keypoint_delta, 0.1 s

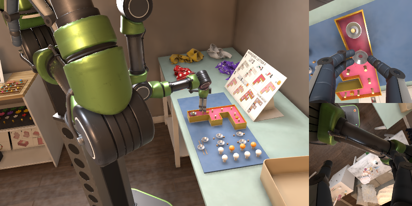R -219 137 430, 0 100 0, 89 0 -45, 126, tips 0 -75 146, 12 74 147, -12 74 147. L 210 851 1173, 0 100 -3, 27 3 96, 27, tips 0 24 145, 12 -21 146, -12 -21 147. Base. Camera 1736, -5 56 83, 100 9 0

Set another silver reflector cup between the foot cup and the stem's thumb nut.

R500500500500500500500500500 L499511498496500486504501515t500490497i500508498m500509498 B500500500
